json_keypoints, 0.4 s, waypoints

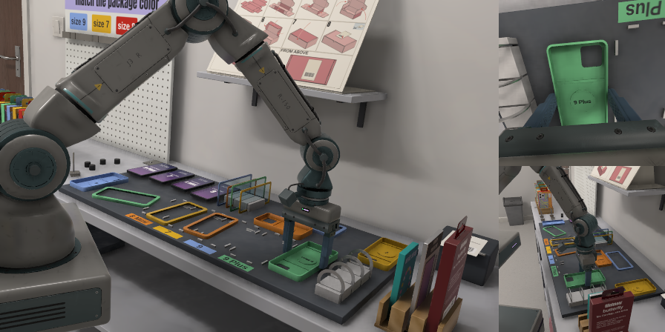R 579 -83 798, 0 0 -100, -40 92 0, 79. Base. Camera 16 -801 1223, 48 84 -26, 88 -47 9
{"arm": {"points": [578.7, -83.8, 917.7, 598.5, -128.9, 797.5, 559.2, -37.8, 797.8]}, "base": [0.0, 0.0, 0.000]}

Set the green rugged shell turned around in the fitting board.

{"arm": {"points": [577.9, -82.3, 934.2, 599.4, -125.9, 814.3, 556.7, -38.8, 814.2]}, "base": [-0.2, 0.0, 0.000]}
